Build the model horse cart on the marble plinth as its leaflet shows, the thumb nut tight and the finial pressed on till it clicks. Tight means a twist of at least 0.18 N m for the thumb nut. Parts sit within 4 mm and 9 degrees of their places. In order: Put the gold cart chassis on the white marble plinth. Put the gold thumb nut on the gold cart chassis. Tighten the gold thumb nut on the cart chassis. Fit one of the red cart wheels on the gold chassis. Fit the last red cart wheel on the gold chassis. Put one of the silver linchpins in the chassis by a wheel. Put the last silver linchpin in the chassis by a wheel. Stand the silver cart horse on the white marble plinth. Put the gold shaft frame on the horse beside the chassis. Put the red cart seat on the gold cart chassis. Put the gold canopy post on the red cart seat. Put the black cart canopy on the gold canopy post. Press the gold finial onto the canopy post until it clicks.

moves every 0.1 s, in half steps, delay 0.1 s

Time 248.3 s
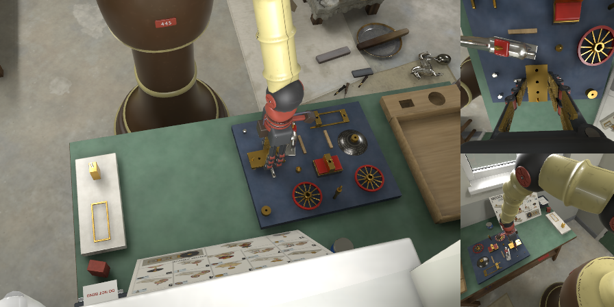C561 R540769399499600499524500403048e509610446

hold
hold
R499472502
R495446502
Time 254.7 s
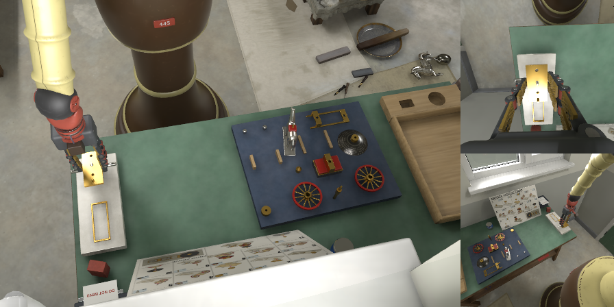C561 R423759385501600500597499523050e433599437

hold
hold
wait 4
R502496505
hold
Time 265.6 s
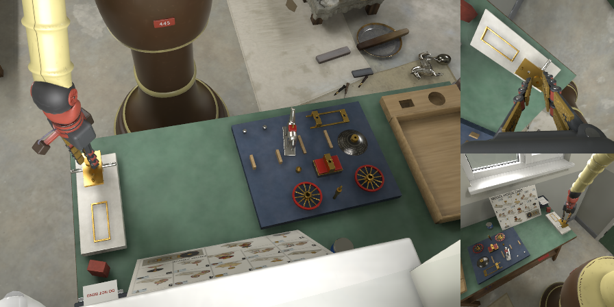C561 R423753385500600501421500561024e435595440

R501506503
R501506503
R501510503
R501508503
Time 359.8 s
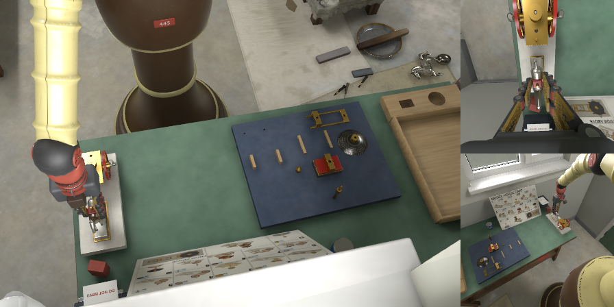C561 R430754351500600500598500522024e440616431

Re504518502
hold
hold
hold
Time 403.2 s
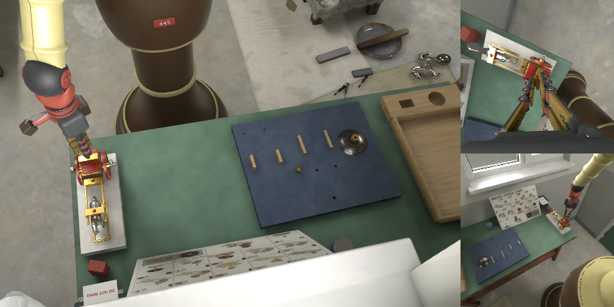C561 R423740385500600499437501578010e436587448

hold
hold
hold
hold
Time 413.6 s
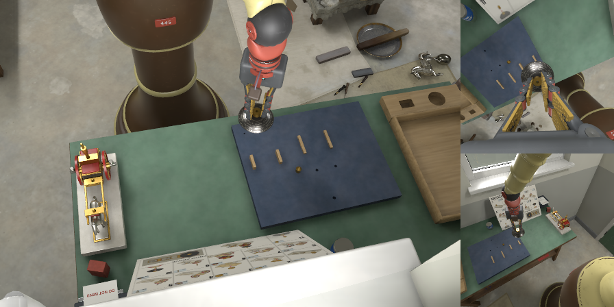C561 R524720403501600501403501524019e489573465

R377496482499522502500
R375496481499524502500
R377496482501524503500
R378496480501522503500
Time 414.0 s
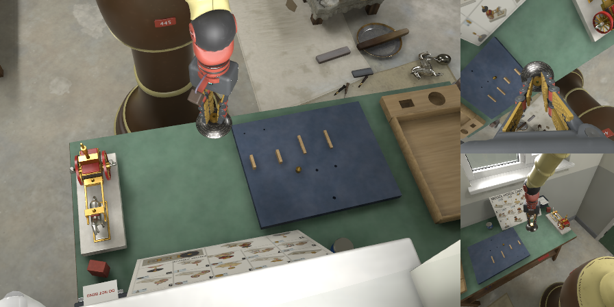C561 R495720398501600500409501542019e473570462

R379496478499522502500
R376496479499522502500
R376496479499522502500
R376496479499522502500
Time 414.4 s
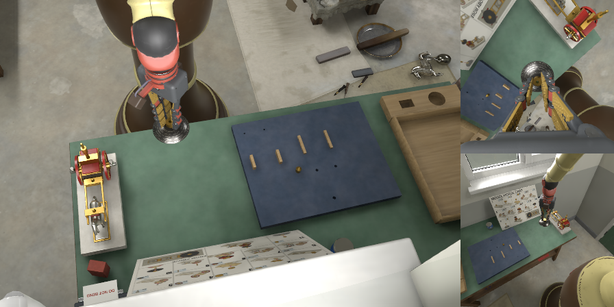C561 R470720393501600500417501556019e460570460

R378498480499524502500
R379498478499530502500
R380500479501534503500
R382506480501526503500
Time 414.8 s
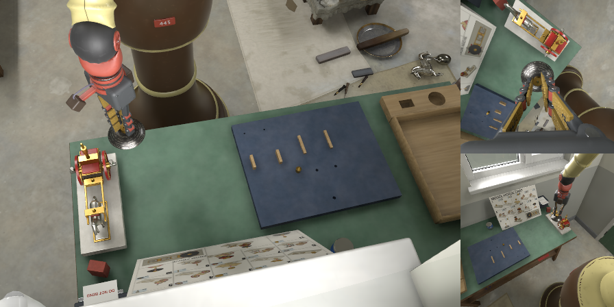C561 R447720389501600500427501569019e450571458

R390512482498514504500
R420522489499506502500
R454526494
R483516498
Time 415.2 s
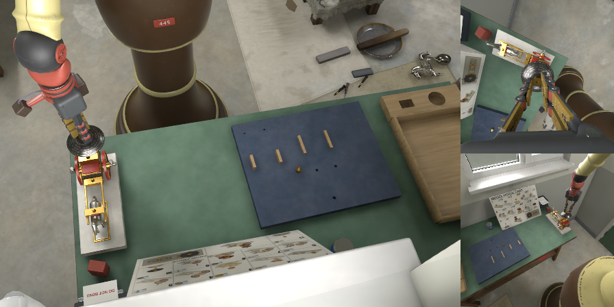C561 R425724386501600500437501578019e438576455

hold
hold
R501496503499500502500
hold
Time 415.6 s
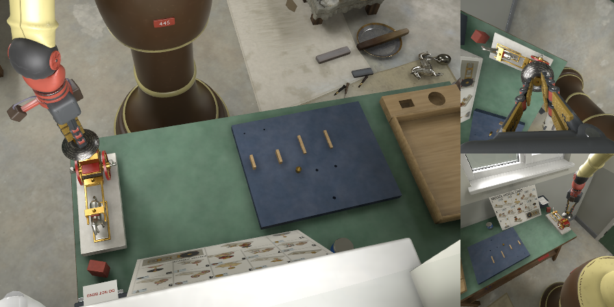C561 R423726385500600500437500578019e437578454

hold
hold
hold
R505496503
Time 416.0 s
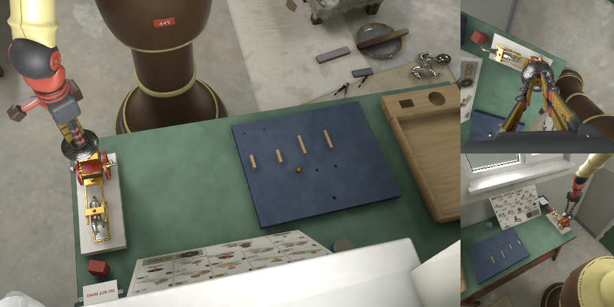C561 R423727385500600500437500578019e437578453

R507496504
hold
hold
hold
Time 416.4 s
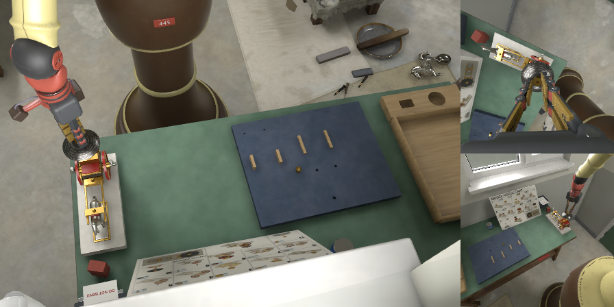C561 R423727385500600500437500578019e437578453

hold
R501496503501500498500
R502498501
R502502501
R501506503
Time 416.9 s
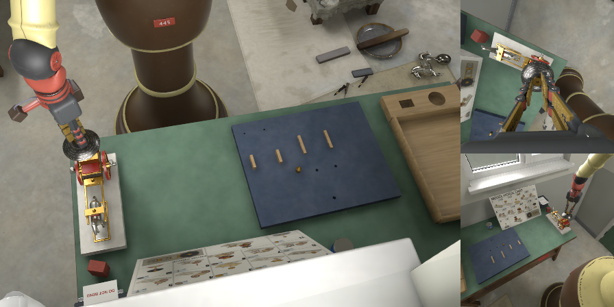C561 R423727385501600500437500578019e437578453

R503508504
R501508503
R501506503
R501506503
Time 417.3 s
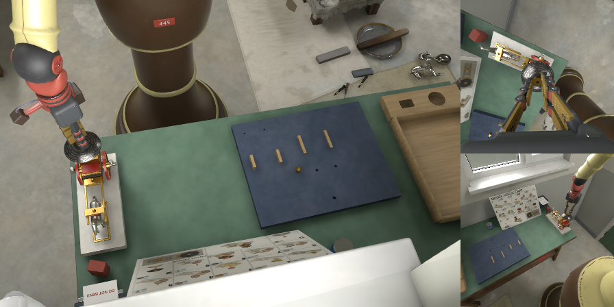C561 R423729385501600501437500578019e437580452

R501506503
R503506504
R501506503
R501506503
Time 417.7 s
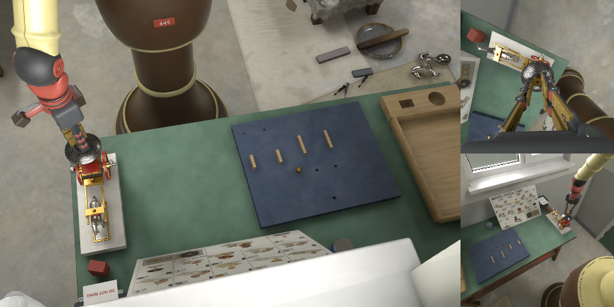C561 R423732385501600501437500578019e437581451

R501506503
R503506504
R503508504
R501506503
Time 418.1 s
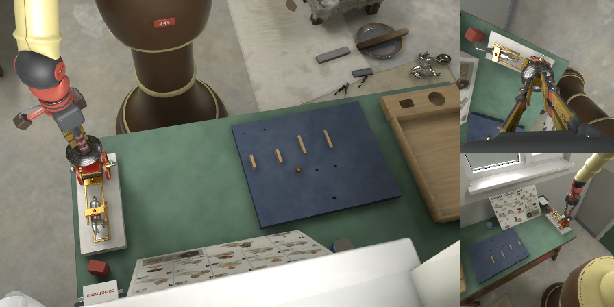C561 R423734385501600501437500578019e436583450

R501496503
hold
hold
R503496504
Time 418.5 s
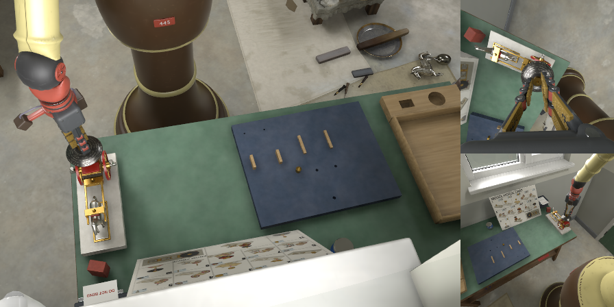C561 R423734385501600500437500578019e436583450

hold
hold
R501496503500500500513
hold
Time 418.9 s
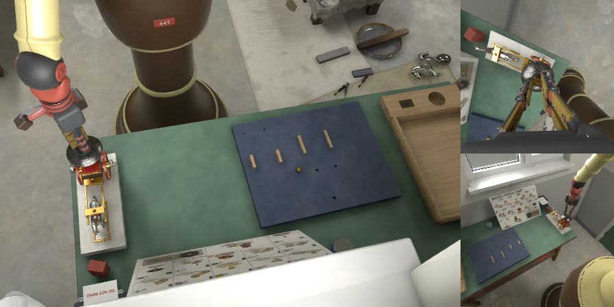C561 R423734385501600501437500578019e436583450

hold
hold
hold
hold
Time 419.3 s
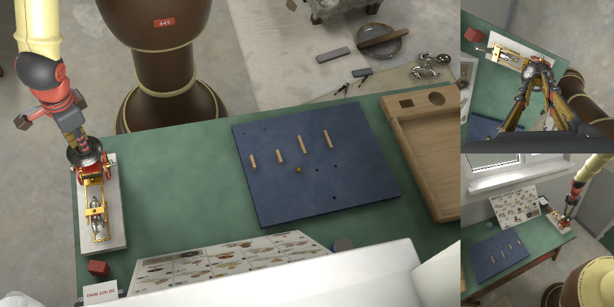C561 R423734385501600501437500578029e436583450

hold
hold
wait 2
R504474505
R513456505500500500495
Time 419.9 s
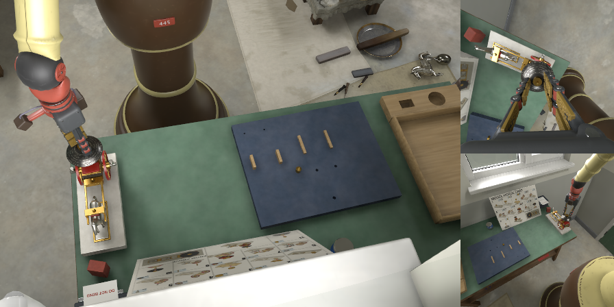C561 R424733385501600501437500578032e437582451

R552458504500496500500
R593480507500490500500
R617502508500478500500
R622514508500468500500
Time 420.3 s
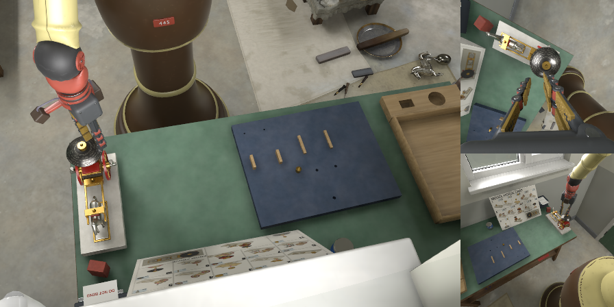C561 R440728386500600500431500572027e446578453

R619520509500468500500
R617522508501474498500
R616522510499476497500
R619522509499476497500
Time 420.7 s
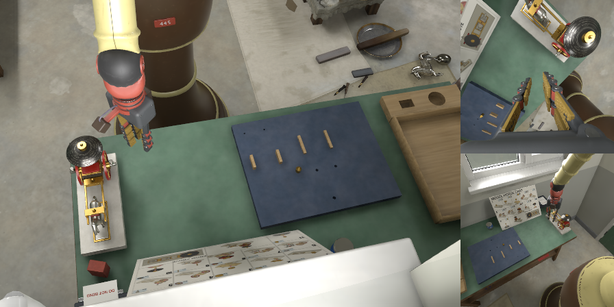C561 R462732387499600501419499558027e456579451

R619520509499476497500
R618520506499476497500
R618522506499476497500
R618522506499476497500
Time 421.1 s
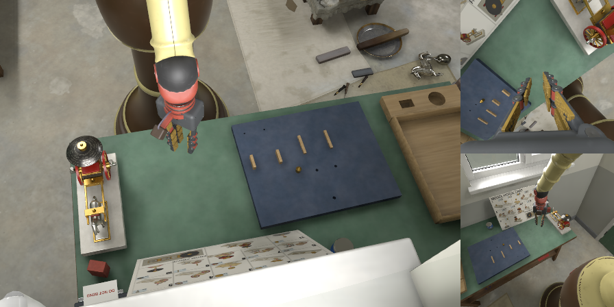C561 R490738388500600501409499541027e474585450

R617522508499476497500
R615520507499476497500
R615520507499476497500
R616522505499476497500
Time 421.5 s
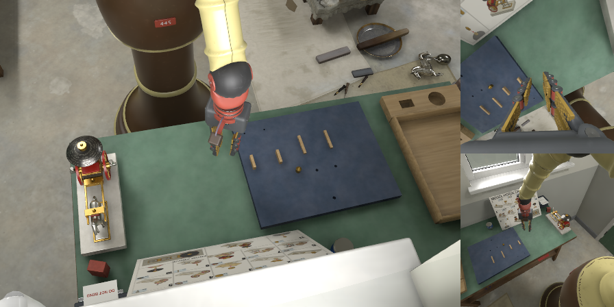C561 R512743389499600500403499526027e485589449

R616522505499476497500
R615522507499474497500
R615524507499468497500
R614530506499462497500
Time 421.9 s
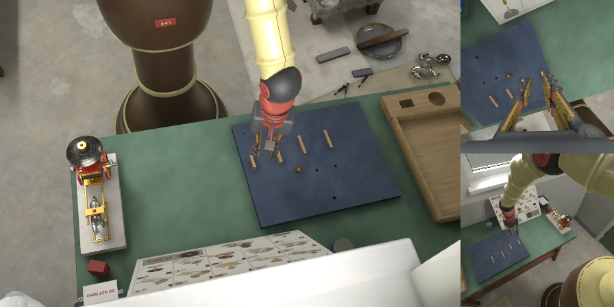C561 R538748390499600500400499507027e500598450

R606542504499474497500
R592550504
R559550503
R528542503499500497500
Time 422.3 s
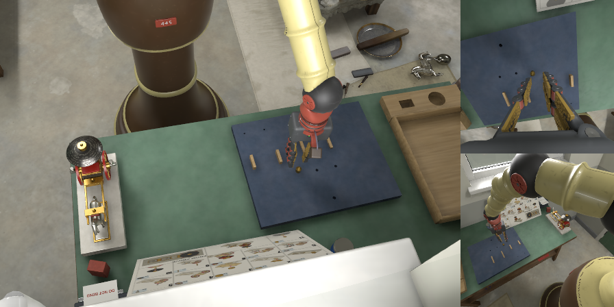C561 R559758391499600500400499492027e513611450

R504522500
hold
R497494501
hold
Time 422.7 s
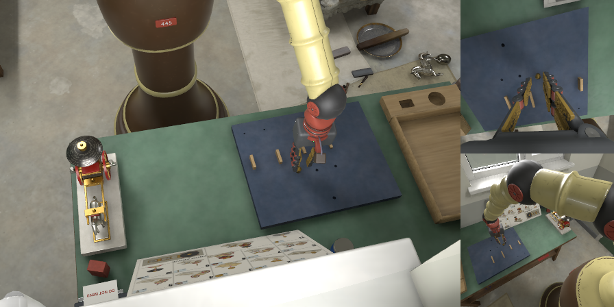C561 R561762391500600500400500492027e516616450

R499498502
hold
R496498500
R494496499
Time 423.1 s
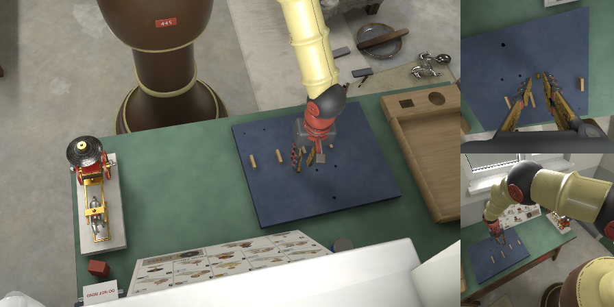C561 R561763391500600500400500492027e516617449

R494496499
hold
hold
hold
R496508503
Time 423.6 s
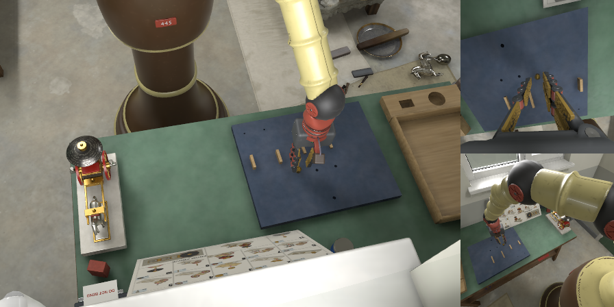C561 R561763391500600500400500492027e516617449

R496520503
R496530503
R497530501
R496528503
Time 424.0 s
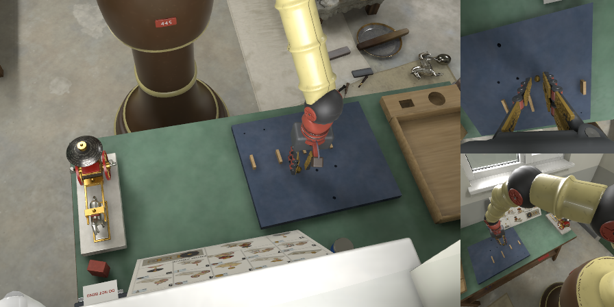C561 R561769391500600500400500492027e516622448

R498522504
R498512504
hold
R497496501
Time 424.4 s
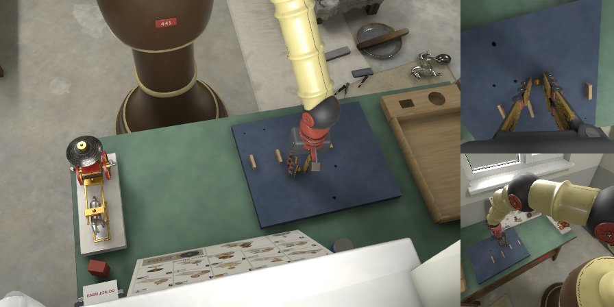C561 R561773391500600500400500492027e517625448

R496496503500500500473
hold
hold
hold
R497496501
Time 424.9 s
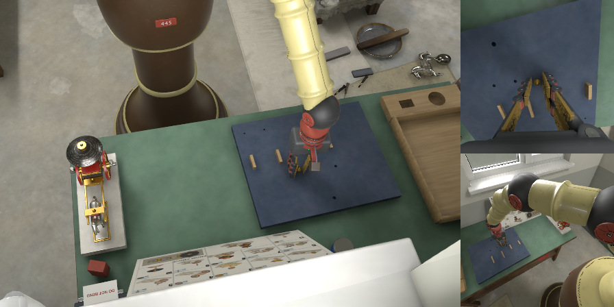C561 R561773391500600500400500492023e517625448

hold
hold
hold
hold
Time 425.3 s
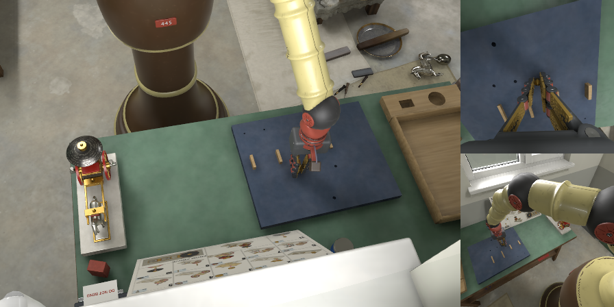C561 R561773391500600500400500492012e517625448

hold
hold
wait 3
R498494504
hold
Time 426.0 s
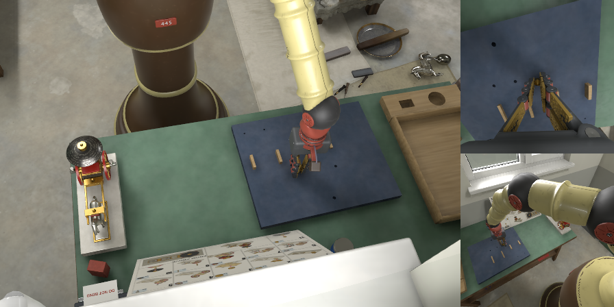C561 R561773391500600500400500492012e517625448

hold
hold
R488476501
R475454501
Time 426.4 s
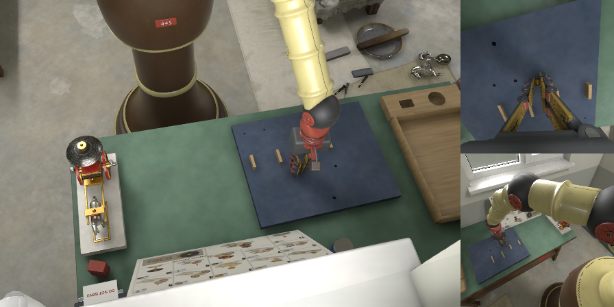C561 R561772392500600500400500492012e517625448

R445438499
R415438499500502500500
R396444496502516501500
R388452495502532501500
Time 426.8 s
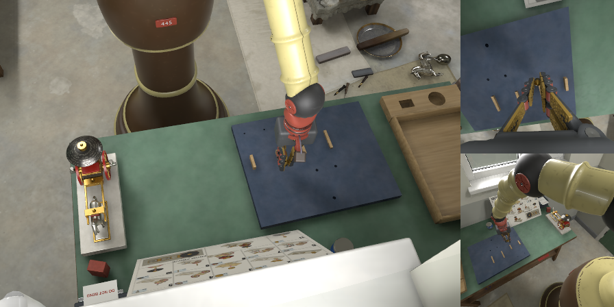C561 R545759391501600499400501497012e507609448

R386460495502532501500
R383462496501526503500
R384462495501522503500
R383464496501522503500
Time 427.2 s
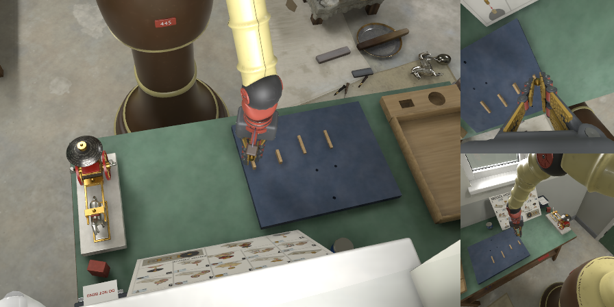C561 R521752390501600500402501517012e493598447

R383464496501522503500
R384462495499520502500
R384464495500520500500
R384464495502522501500
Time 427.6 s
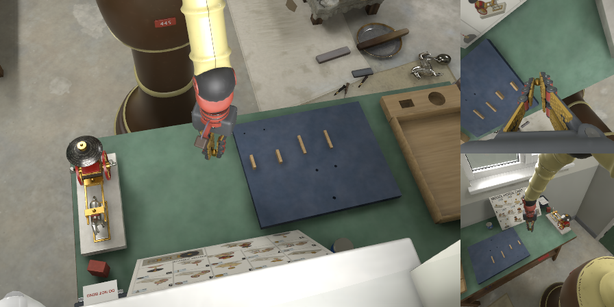C561 R497745389501600499405501532012e478589448

R384464495501522503500
R384462495501520503500
R383464496501520503500
R384462495499522502500
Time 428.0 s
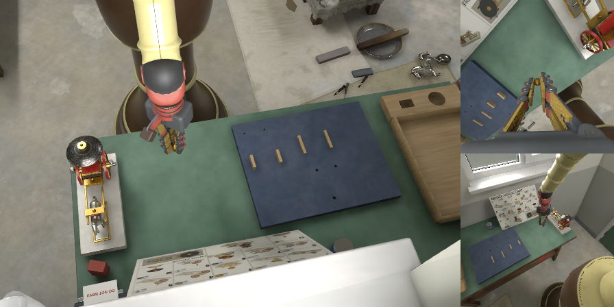C561 R472737388501600500411501546012e464583449

R384464495499522502500
R384462495501522503500
R384464495502526501500
R385464493501528503500
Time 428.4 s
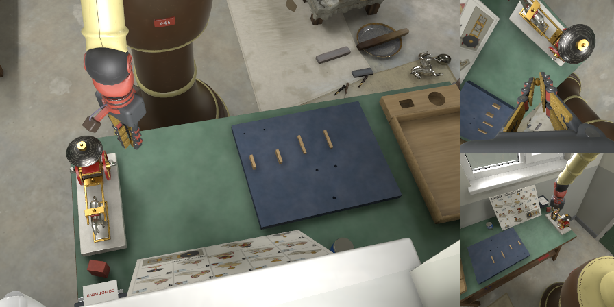C561 R448730386501600500421501561012e450578452

R386470494501526503500
R394476496499518502500
R419488497499510502500
R446500500
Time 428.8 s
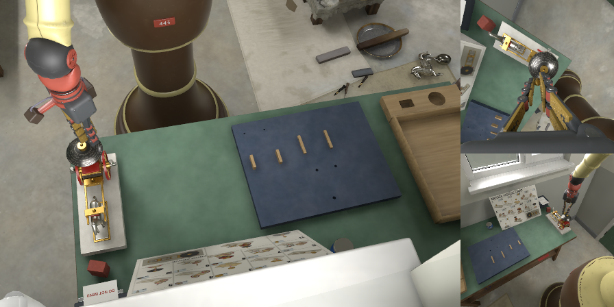C561 R428726385501600499429501571012e441577454

R477504502
hold
R504496502
hold
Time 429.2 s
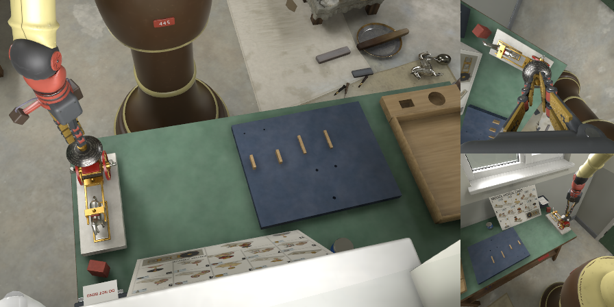C561 R423727385500600500430500571012e437578453

hold
hold
hold
R503498504
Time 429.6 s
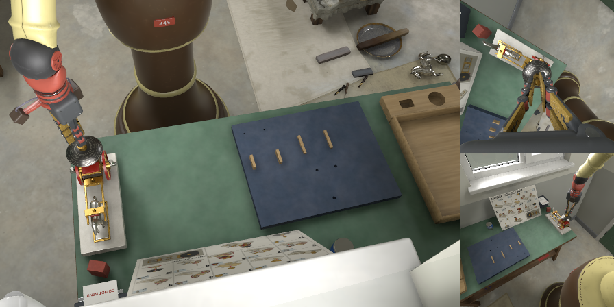C561 R423727385500600500430500571012e437578453

hold
hold
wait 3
R502498501
R502502501
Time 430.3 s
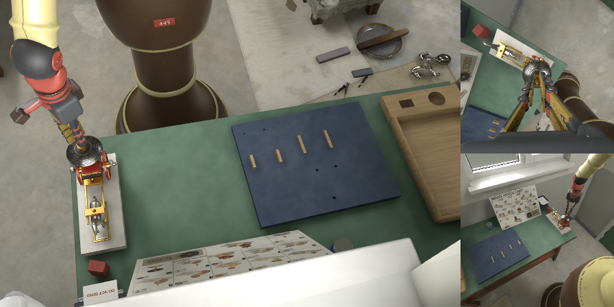C561 R423727385500600500430500571012e437578453

R501506503
R501508503
R501508503
R503508504
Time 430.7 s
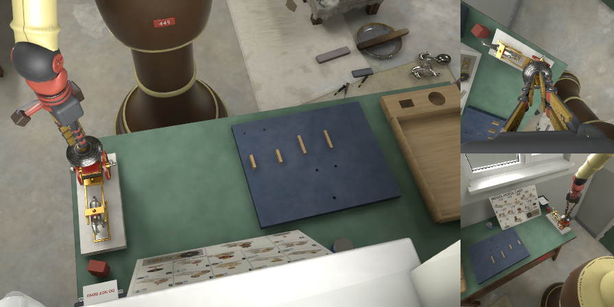C561 R423729385500600500430500571012e437579452

R503508504
R501508503
R501506503
R503496504
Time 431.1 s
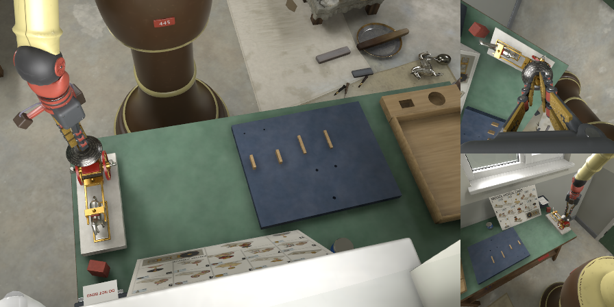C561 R423731385500600500430500571012e437581451

hold
hold
hold
hold
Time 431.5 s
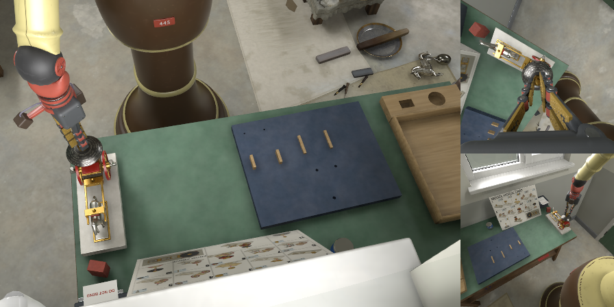C561 R423731385500600500430500571012e437580451

hold
R501498503
R499500502
R499504502
R501506503
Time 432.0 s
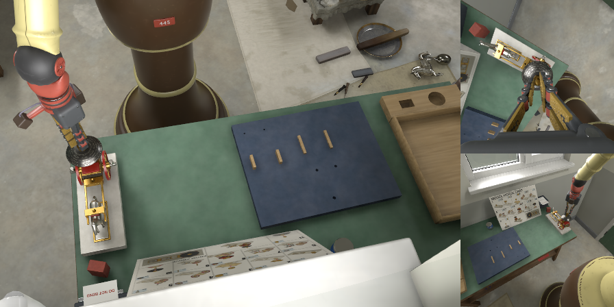C561 R423731385500600499430500571012e437581451

R503510504
R503512504
R502514505
R502514505
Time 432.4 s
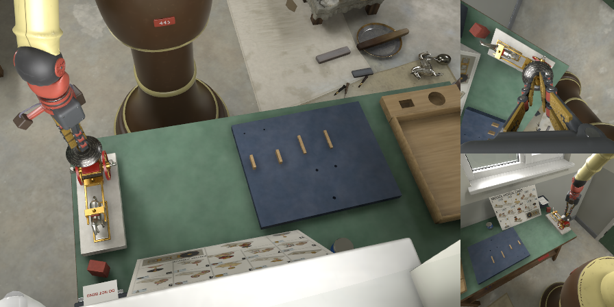C561 R423731384500600499430500571012e437581451

hold
hold
R501504507
R501496507
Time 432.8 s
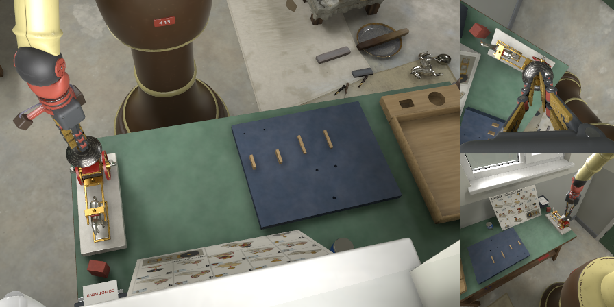C561 R423731385500600499430500571012e437581451

R502494505
R500492504
hold
R500492504500500500500
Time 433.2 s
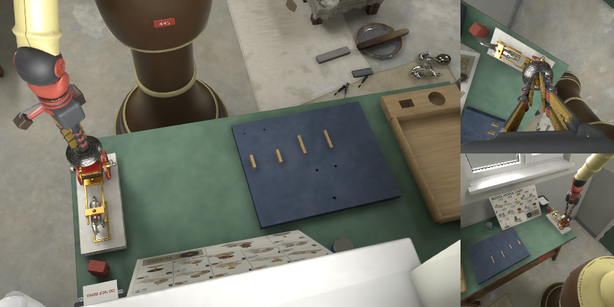C561 R423731385500600500430500571012e437580451

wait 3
R501496503
R501498503
R501500503
R501500503502500501517
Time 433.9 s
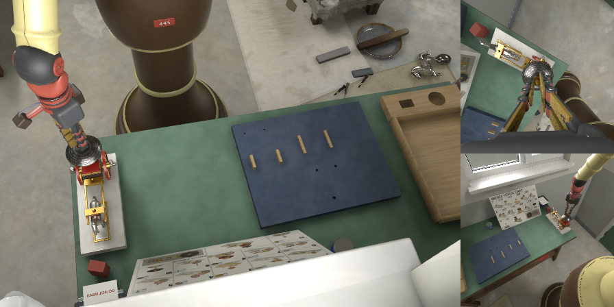C561 R423731385500600500430501571012e437581451

hold
hold
hold
hold
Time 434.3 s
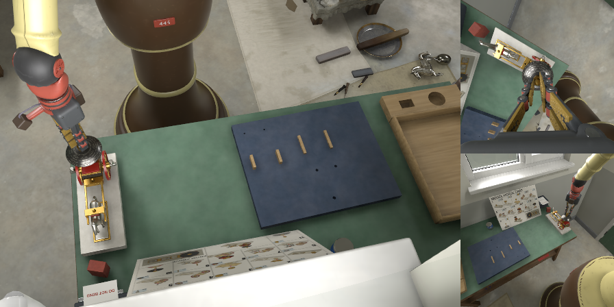C561 R423731385500600500430500571012e437581451

hold
hold
hold
R503496504
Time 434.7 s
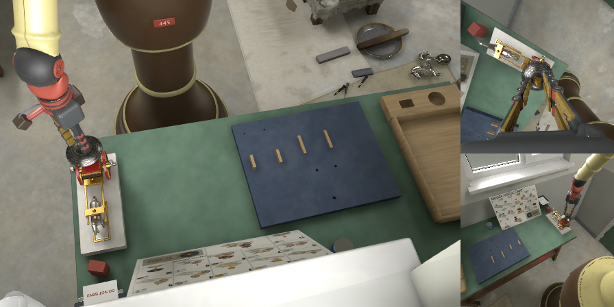C561 R423731385500600500430500571029e437581451

hold
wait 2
R501478503500500500540
R501458503500500500540
R498434508500500500540
